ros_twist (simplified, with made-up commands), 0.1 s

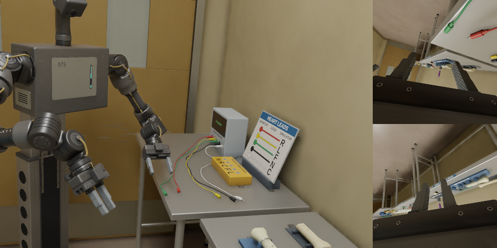R 682 -280 174, 62 18 -76, -28 96 0, 24. L 484 173 99, 72 -39 -58, 45 89 -5, 74. Base. Camera 1401 -898 688, -58 77 -26, 78 62 9

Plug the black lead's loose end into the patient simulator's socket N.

right_twist: {linear: {x: 0.000, y: 0.000, z: 0.000}, angular: {x: 0.00, y: 0.00, z: 0.00}}
right_gripper: {position: 0.024}
left_twist: {linear: {x: 0.173, y: 0.157, z: -0.019}, angular: {x: 0.08, y: 0.20, z: 0.03}}
left_gripper: {position: 0.067}
cmd_vel: {linear: {x: 0.000, y: 0.000}, angular: {z: 0.00}}
